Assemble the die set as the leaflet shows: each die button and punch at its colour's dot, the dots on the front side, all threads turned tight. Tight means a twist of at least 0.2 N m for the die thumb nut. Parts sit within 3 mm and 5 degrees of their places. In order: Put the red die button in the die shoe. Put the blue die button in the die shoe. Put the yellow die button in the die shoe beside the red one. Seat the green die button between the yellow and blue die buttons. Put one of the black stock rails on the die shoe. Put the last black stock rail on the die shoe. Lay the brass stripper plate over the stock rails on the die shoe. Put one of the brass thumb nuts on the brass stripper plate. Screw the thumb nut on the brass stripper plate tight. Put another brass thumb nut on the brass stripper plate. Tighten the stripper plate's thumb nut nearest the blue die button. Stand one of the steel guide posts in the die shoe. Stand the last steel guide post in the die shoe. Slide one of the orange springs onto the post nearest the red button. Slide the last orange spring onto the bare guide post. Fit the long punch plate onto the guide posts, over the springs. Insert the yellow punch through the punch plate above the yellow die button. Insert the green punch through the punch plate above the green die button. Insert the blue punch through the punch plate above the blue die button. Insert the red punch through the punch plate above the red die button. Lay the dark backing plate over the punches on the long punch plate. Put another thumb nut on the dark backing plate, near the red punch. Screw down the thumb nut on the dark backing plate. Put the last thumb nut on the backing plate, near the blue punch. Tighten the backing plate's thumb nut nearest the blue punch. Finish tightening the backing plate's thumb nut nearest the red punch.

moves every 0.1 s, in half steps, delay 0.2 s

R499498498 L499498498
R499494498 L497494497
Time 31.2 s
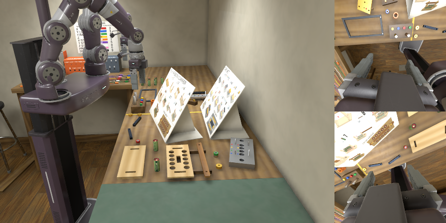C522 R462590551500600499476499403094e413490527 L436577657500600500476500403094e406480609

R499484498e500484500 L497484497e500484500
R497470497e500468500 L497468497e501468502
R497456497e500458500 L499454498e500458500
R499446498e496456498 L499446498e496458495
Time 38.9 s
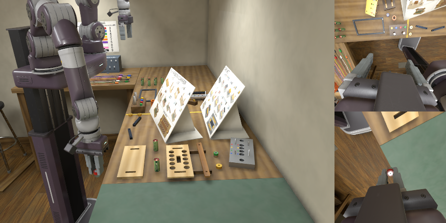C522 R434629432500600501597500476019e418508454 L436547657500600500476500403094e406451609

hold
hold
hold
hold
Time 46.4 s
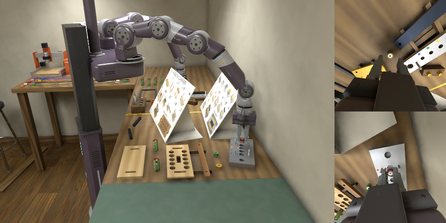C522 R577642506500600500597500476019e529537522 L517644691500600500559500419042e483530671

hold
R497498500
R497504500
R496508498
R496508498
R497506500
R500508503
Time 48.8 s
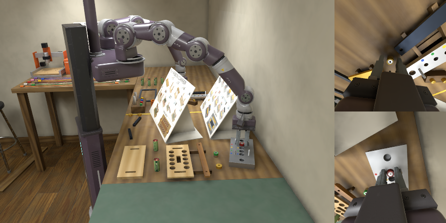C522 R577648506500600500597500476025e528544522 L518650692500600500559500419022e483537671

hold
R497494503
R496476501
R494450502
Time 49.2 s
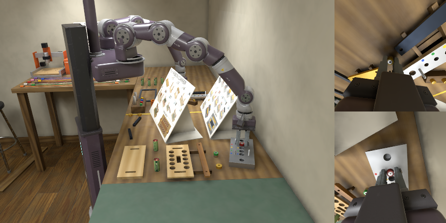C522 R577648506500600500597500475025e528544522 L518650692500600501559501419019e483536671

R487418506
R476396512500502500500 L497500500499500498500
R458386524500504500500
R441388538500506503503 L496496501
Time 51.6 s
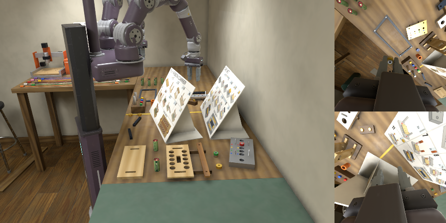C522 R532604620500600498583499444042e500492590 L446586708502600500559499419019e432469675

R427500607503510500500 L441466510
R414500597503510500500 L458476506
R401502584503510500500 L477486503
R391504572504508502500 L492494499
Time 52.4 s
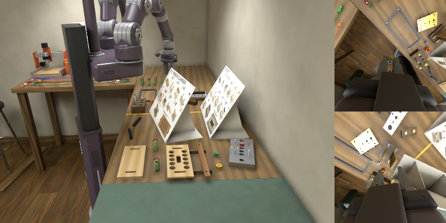C522 R496606656501600499575499434042e480499609 L432578711500600500559500419019e424464671

R430576509
R458594503501502502500
R479594499
R490584498
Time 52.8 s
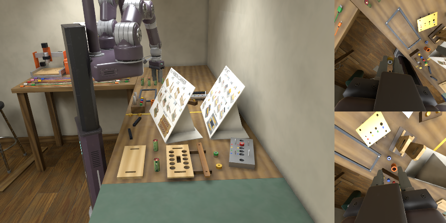C522 R478622660500600499572499431042e469511616 L431578711500600500559500419019e424464671

R496562498503500500500
R497542497
R497526497
R499514498
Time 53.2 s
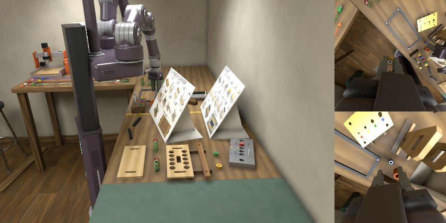C522 R477636660500600499572499431042e469523619 L432578711500600500559500419019e424464671

R500506497
hold
hold
hold
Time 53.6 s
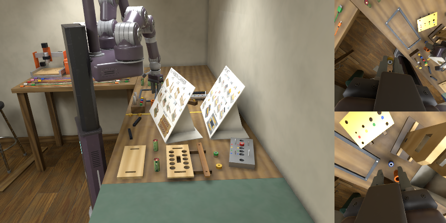C522 R477638660500600500572500431042e469525619 L432578711500600500559500419019e424464671

R497498497
hold
R498498494 L501496494
R501498494
hold
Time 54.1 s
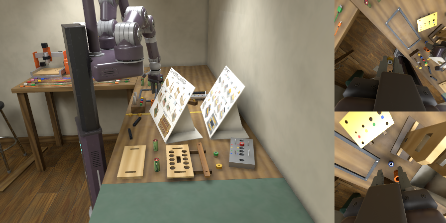C522 R477638660500600500572500431042e469525619 L432578711500600500559500419019e424464671

L499498496
hold
R497500497500500500494
R498512494
R501524492
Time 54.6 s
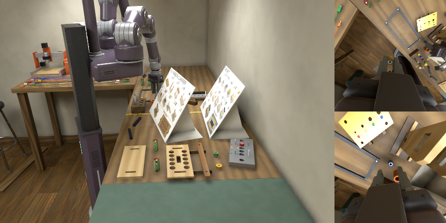C522 R477638660500600500572500431040e469525619 L432578710500600500559500419019e424464671

R502534493
R502536496
R500536497
R499532498
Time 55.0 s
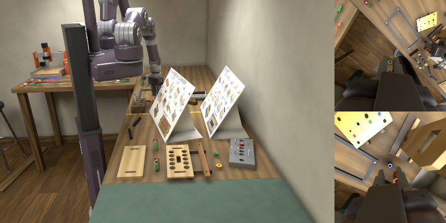C522 R477644659500600499572500431036e469531619 L432578710500600500559500419019e424464671

R497526497
R499516496
R499506498
R499504498502500499473
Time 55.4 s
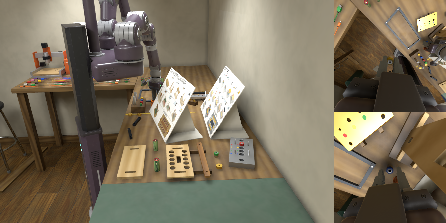C522 R477651659500600499572500431036e469537619 L432578710500600500559500419019e424464671

hold
hold
hold
R500496497
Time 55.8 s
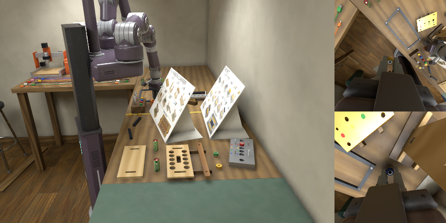C522 R477652659500600500572500431019e469537619 L432578710500600500559500419019e424464671

R500480497
R500462497
R499436496
R500410497
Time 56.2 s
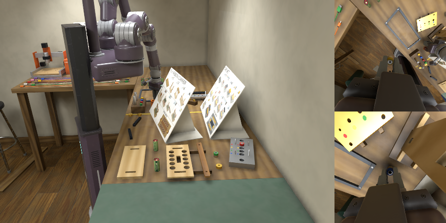C522 R477648659501600500572500431019e469533619 L432578710500600500559500419019e424464671

R506392498
R510384497498500501500
R516384497
R524390498
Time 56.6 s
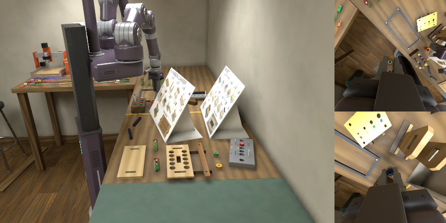C522 R478627659500600501572500431019e470514617 L432578710500600500559500419019e424464671

R537412495
R553434495
R577458486
R599474475
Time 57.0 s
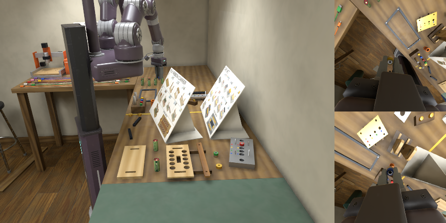C522 R486608659500600501572500431019e473500612 L432578710500600500559500419019e424464671

R608484458
R605490442
R591492425
R577492414
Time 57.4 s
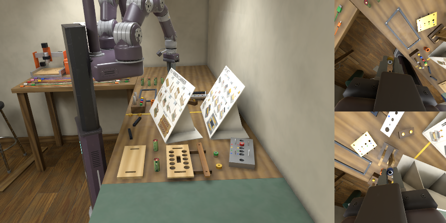C522 R508604651499600500572501431019e486498606 L432578710500600500559500419019e424464671

R558494416
R543494426
R527496442
R517496458
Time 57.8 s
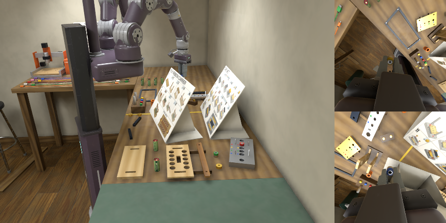C522 R521603634500600501572501431019e494493597 L432578710500600500559500419019e424464671

R508498475
hold
R499498496
hold
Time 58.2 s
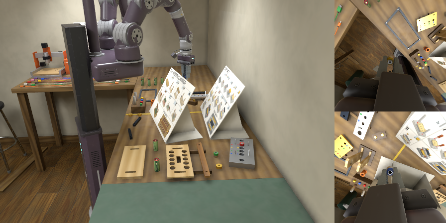C522 R524603629500600500572500431019e495492594 L432578710500600500559500419019e424464671

hold
B500496498
B500487493
B500477487
B500468481
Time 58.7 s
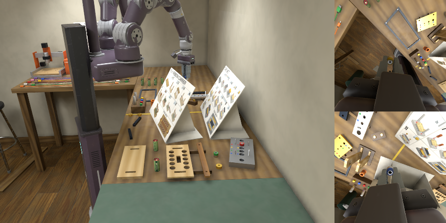C522 R524603628500600500572500430019e496492594 L433578710500600500559500419019e424464671

B500459477
B500451472
B500444468
B500439465
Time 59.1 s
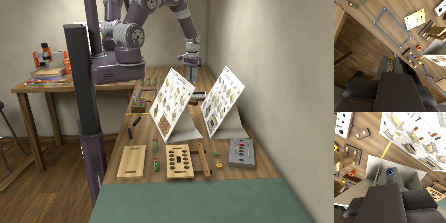C522 R535603603500600500567500425019e504492571 L449578692500600500553500415019e438464653

B499435463
B499433461
B499430460
B499430460
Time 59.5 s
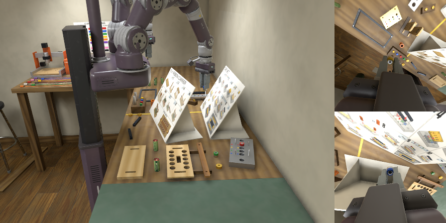C522 R547603566500600500558500419019e513492537 L472578663500600500543500410019e457464626

B499432461
B499436462
B499439465
B500445468
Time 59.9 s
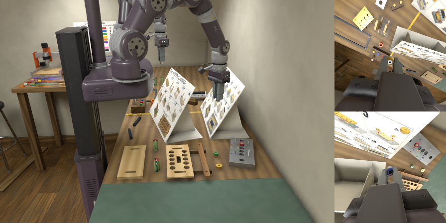C522 R556603524500600500548500412019e518492500 L492578629500600500532500405019e473464595

B500452472
B500460477
B500469483
B500479488
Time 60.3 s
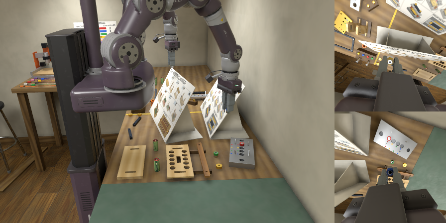C522 R559603493500600500541500409019e519492473 L504578604500600500524500403019e482464571

B500489493
hold
hold
hold
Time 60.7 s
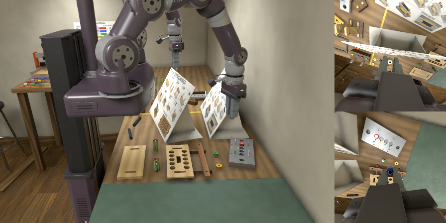C522 R559603485500600500538500408019e519492465 L507578596500600500522500402019e484464565

hold
hold
hold
hold
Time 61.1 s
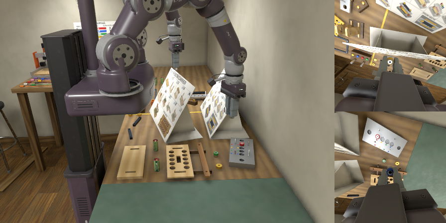C522 R559603486500600500539500408019e519492466 L507578598500600500522500402019e484464565

hold
hold
hold
R505510496500486500500
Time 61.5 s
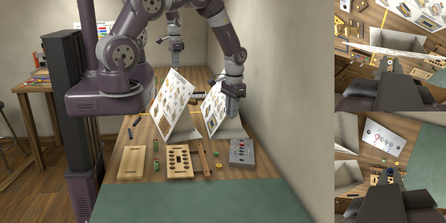C522 R559603486500600500538500408019e519492466 L507578598500600500522500402019e484464565

R513524497500470500500
R524544498502452499500
R530556499502436499500
R536566499500426497500
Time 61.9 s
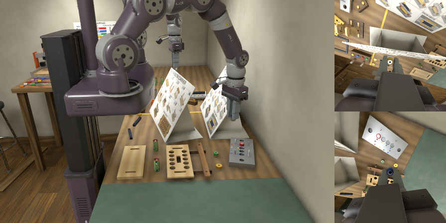C522 R562608486499600500557500418019e522497466 L507578597500600500522500402019e484464565

R537568501500424497500
R533574499500430497500
R527578498500442497500
R516580497500462497500
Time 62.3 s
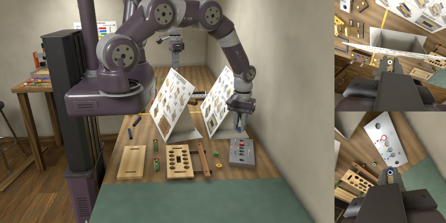C522 R570623486499600500591501458019e529513467 L507578597500600500522500402019e484464565

R506576498502482499500
R500560497502494499500
R499540498
R499522498
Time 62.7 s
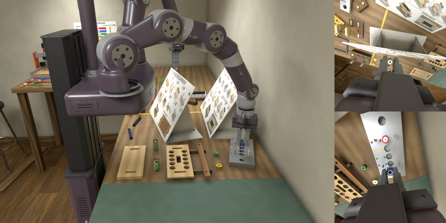C522 R572639486499600500597501475019e532528468 L507578597500600500522500402019e484464565

R497514500
hold
R499500498
hold
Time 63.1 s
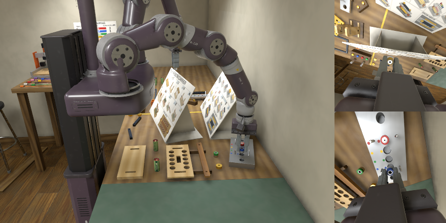C522 R572643486500600500597500475019e532532468 L507578597500600500522500402019e484464565

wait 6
R499500498
R500504497
R500508497
R497510497502500499500
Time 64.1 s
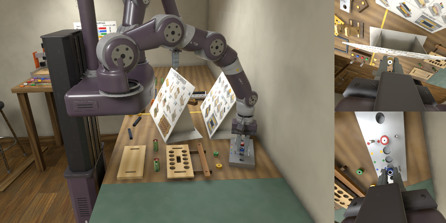C522 R572644486500600500597500475019e532533468 L507578597500600500522500402019e484464565

R499510498
R499510498
R499510498
R497508497
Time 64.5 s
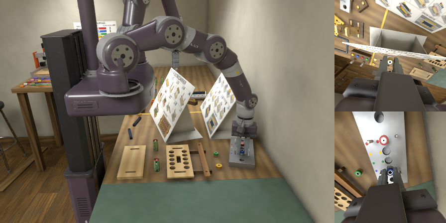C522 R573646486500600500597500475019e532535468 L507578597500600500522500402019e484464565

R497506497
hold
hold
hold
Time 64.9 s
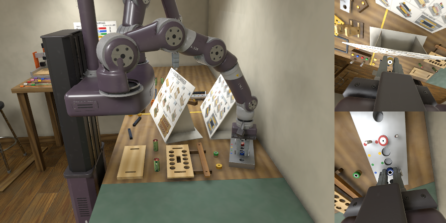C522 R573648486500600501597500475019e532537468 L507578597500600500522500402019e484464565

hold
R497500497500500500510
R497500497500500500506
hold
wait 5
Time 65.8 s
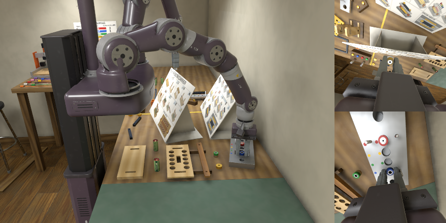C522 R573648486500600501597500475025e532537468 L507578597500600500522500402019e484464565

L501498492500498500500
L512498477500492500500
L527496454500486500500
R499498498 L545496429500480500500
L558496410500474500500
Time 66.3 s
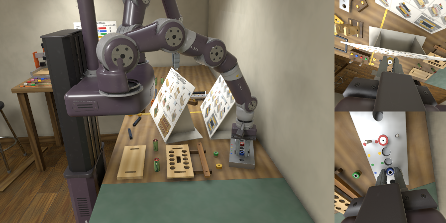C522 R573648486500600500597500475025e532537468 L509578594500600500526500403019e486464562

L567496398499468498500
R499490498 L568498394497468497500
R497468500 L570498396497468497500
R495444497 L568504397499466498500
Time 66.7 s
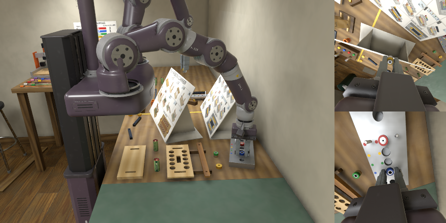C522 R573648486500600500597500475025e532536468 L522578576499600501545501411019e493463552

R491426492 L567520398499468498500
R481424480 L565536400497470497500
R463444461 L562548405497470497500
R442468439498500501500 L560558406497470497500
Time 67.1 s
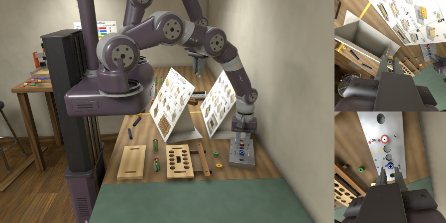C522 R572638485501600501597500475025e531526467 L536580557499600502563502422019e500465544

R421486420 L559562408497472497500
R409494409 L559562408497472497500
R404498403 L559562408499472498500
R407500406 L558564410499472498500
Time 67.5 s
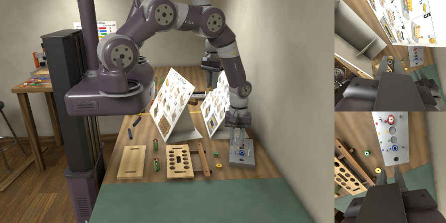C522 R558630472501600501597499475025e528509459 L551594535499600501579501439019e518478532

R419500417 L558568413499472498500
R431500432 L555572416497474497500
R451500453 L553578420497474497500
R467500470e487500477 L551582427499476496500e520554473
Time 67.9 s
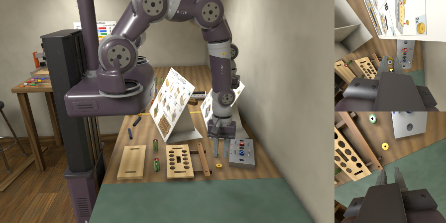C522 R541630453501600501597500476025e525504449 L564608517499600501590502457019e529495520

R483500486 L543588436500480497500e533600458
L533588449499484498500
L518580472499490498500
L508564488
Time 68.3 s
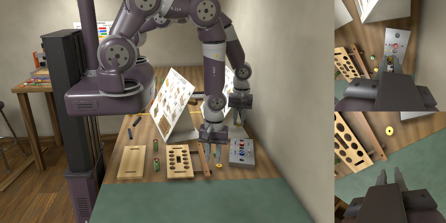C522 R535631448500600501597500476025e522504446 L574626502499600501596501472019e535516511

R496498501 L500548497
L498530501
L498518501
L498510501
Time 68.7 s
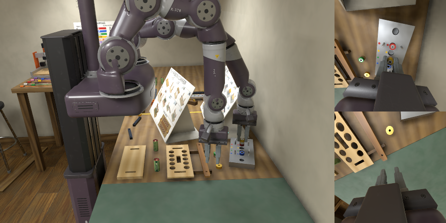C522 R535630448500600500597500475025e522504446 L576639499499600500597501475019e537527510

hold
hold
hold
hold
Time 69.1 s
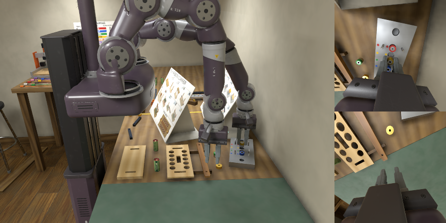C522 R535630448500600500597500475025e522504446 L576641499500600500597500475019e537528510

hold
R498498501 L497498503
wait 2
R498500501
hold
R498498501
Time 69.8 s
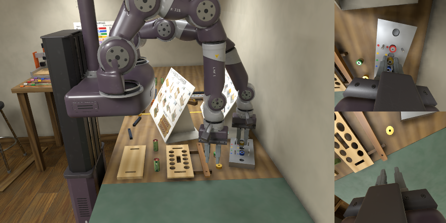C522 R535630448500600500597500475025e522504446 L576641499500600500597500475019e537528510

L498498501
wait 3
L500500503
L501504504499500498500
L501508504
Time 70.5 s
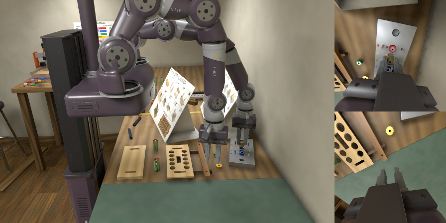C522 R535630448500600500597500475025e522504446 L576641500500600500597500475019e537528510

L501508504499500498500
L500508503
L498510501
L500510500
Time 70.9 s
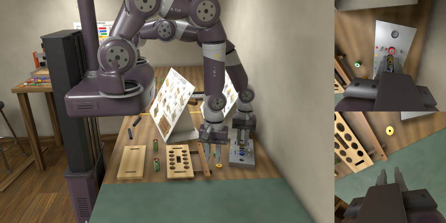C522 R535630448500600500597500475025e522504446 L577644500500600499597499475019e537530511

L498508501
L498510501
L498510501
hold
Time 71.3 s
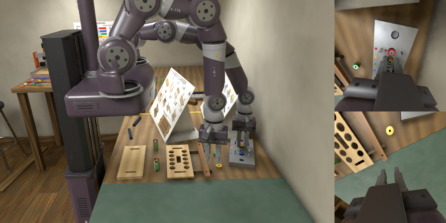C522 R535630448500600500597500475025e522504446 L577646500501600499597499475019e537533511

hold
L498502501500500500510
L498502501500500500506
L497496500
